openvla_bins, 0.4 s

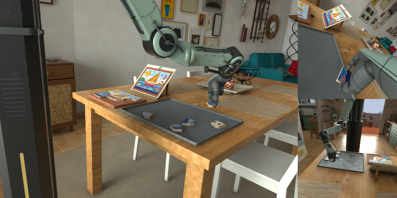R 316 14 1081, -5 96 27, 3 -27 96, 31, tips 20 21 149, 20 90 150, 8 54 76, -13 51 67. Base. Camera 371, 5 -96 -27

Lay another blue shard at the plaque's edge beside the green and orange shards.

97 122 136 123 159 138 36 128 128 128 128 128 128 128 128 128 128 128 128 128 128 128
